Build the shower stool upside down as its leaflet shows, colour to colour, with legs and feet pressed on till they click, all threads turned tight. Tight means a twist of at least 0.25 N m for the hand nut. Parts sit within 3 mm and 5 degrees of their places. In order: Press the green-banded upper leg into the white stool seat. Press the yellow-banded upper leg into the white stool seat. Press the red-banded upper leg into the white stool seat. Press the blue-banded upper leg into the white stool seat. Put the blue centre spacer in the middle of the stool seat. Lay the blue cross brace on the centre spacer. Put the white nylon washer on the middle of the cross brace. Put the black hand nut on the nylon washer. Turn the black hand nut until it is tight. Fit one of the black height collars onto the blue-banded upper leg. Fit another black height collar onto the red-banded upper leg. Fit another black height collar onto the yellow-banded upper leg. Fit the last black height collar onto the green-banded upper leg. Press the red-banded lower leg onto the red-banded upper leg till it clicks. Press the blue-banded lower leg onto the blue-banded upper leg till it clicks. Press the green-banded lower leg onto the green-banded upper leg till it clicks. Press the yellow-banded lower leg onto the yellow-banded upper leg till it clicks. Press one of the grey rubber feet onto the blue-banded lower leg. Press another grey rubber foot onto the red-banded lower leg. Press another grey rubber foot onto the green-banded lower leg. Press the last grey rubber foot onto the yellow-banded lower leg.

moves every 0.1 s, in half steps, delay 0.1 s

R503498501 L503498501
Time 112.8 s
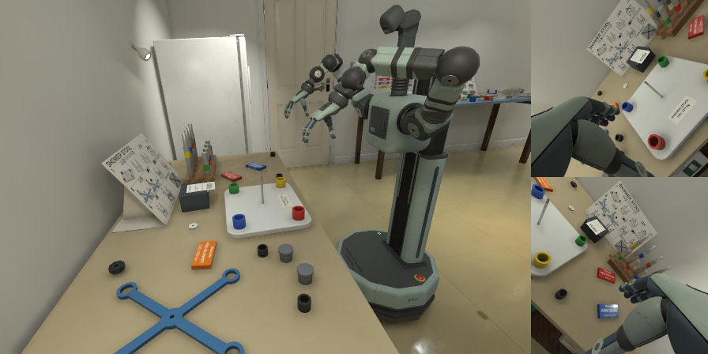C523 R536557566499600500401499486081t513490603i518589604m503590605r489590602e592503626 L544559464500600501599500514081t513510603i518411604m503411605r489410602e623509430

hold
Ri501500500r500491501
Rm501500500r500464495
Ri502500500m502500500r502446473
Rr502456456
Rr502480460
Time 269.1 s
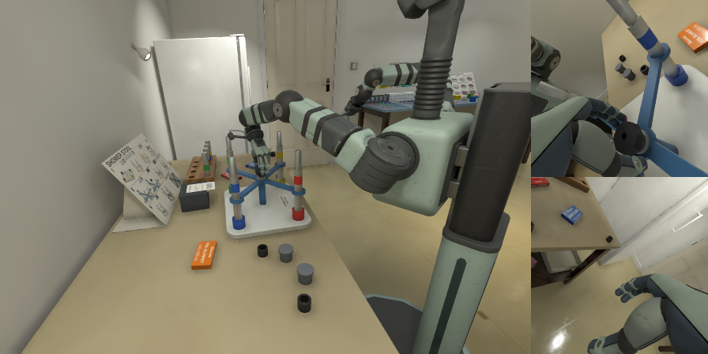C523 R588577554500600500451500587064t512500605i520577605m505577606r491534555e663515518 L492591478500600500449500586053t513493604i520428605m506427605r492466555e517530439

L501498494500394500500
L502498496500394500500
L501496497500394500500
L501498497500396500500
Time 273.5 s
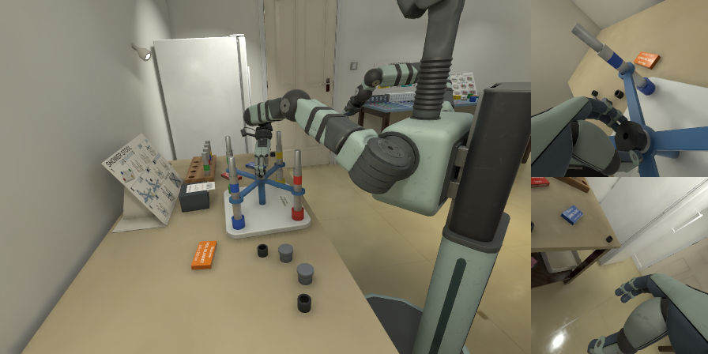C523 R588577553500600500451500587064t512500605i520577605m505577606r491534555e663515518 L492592478499600501507499600037t512485604i520436605m505436606r491464547e523530444

Lt500506500i500493500m500493500r500501503
Lt501507500i500492500m500492500r500502505
Li500495500r500502506
Lr500501505
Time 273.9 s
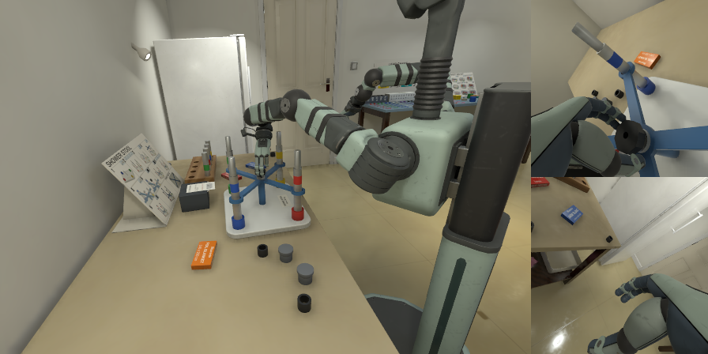C523 R588577554500600500451500587064t512500605i520577605m505577606r491534555e663515518 L493592478499600501506499600049t512491604i520429605m505429606r492466550e523530444

Lr500500504
L496498498
L493498500499500498500
L493500500499474498500
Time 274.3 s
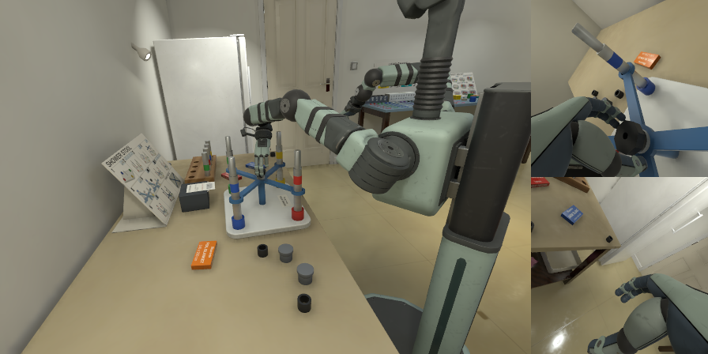C523 R588577553500600500451500587064t512500605i520577605m505577606r491534555e663515518 L492592478500600500506500600052t512493604i520428605m505428606r492466555e523530444

L497500499500434500500
L501498497500406500500
L499498496500394500500
L499500496500394500500
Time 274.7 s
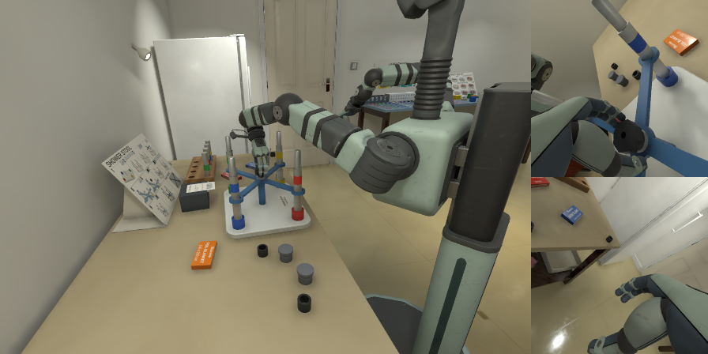C523 R588577554500600500451500587064t512500605i520577605m505577606r491534555e663515518 L492592479500600500459500591052t512493604i520428605m505428606r492466555e518532441

L501500497500394500500
L502498496498394501500
L502498496498394501500
L501498497500396500500
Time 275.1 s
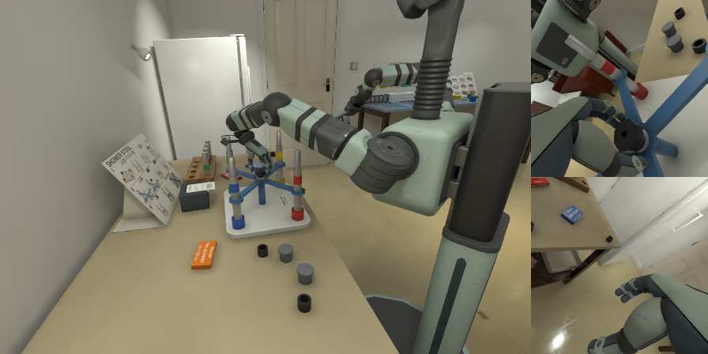C523 R588577553500600500451500587064t512500605i520577605m505577606r491534555e663515518 L491592478500600499407500536052t512493604i520428605m505428606r492466555e509530431

L501498497500396500500
L499498496501396502500
L502498496501396502500
L502498496501394502500
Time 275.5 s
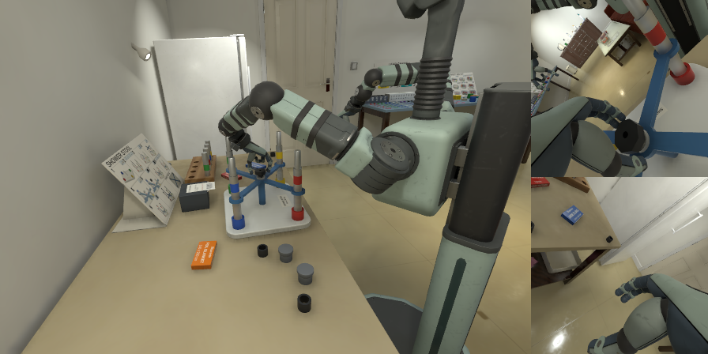C523 R588577553500600500451500587064t512500605i520577605m505577606r491534555e663515518 L491592478500600500407500462052t512493604i520428605m505428606r492466555e503522415

L502498499500394500500
L500498500500394500500
L500498500500394500500
L500498500498394501500
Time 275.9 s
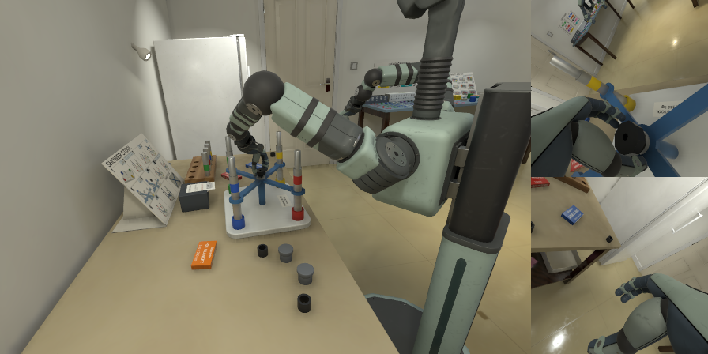C523 R588576553500600500451500587064t512500605i520577605m505577606r491534555e663515518 L491592478501600499459500409052t512493604i520428605m505428606r492466555e501516397

L501498497498396501500t500498500i500502500m500502500
L499498498501406502500t500494500i500505500m500505500
L500498500501420502500t500491500i500509500m500509500
L500498500500452500500t500489500i500511500m501511499
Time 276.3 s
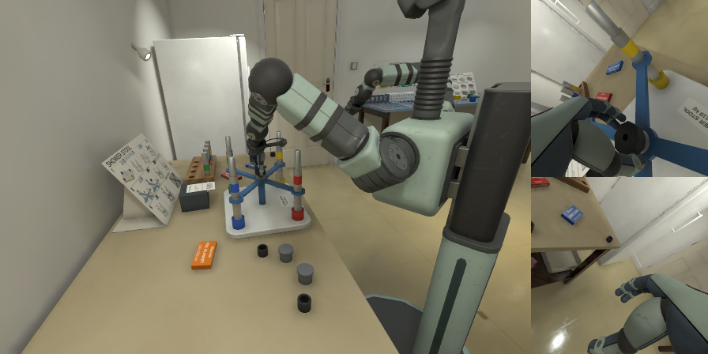C523 R588576553500600500451500587064t512500605i520577605m505577606r491534555e663515518 L491592478501600500527500404046t512490604i520431605m505431606r492466555e505510392

L500498500500480500500t500493500
Lt501497499i499499499m500500499
L499500498500508500500t501489498i499501499m500501499r500500498
L502500499500544500500t502481496i499505499m499504498
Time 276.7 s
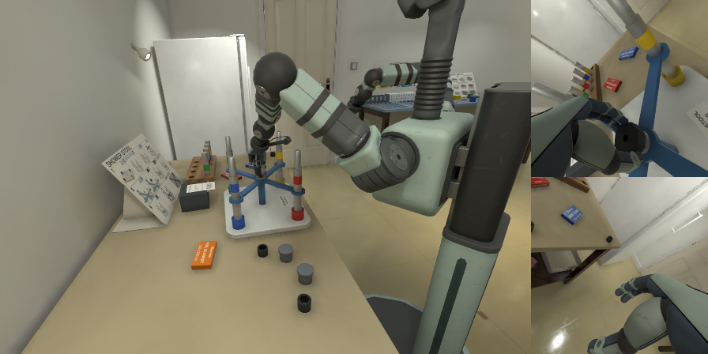C523 R588577553500600500451500587064t512500605i520577605m505577606r491534555e663515518 L491592478501600500541499409037t512487604i520437605m505438605r492466555e508508395

L502498499502582499500i499507499m500506498r500500497
L498498501502602499500t501479496i499510499m500509498
L498498501502606499500r500500498
L499498498503608501500t499480495m500509498r500500498
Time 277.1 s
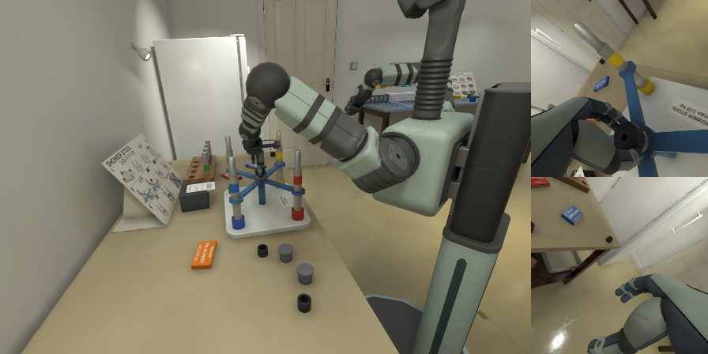C523 R588576553500600500451500587064t512500605i520577605m505577606r491534555e663515518 L492592478501600499487499401033t514484604i520438605m505439605r492466552e504512392

L501498497503610501500i499509498r500500498
L499498498502608499500t498480495r500500498
L500498500502608499500
L501498497502608499500r500499498
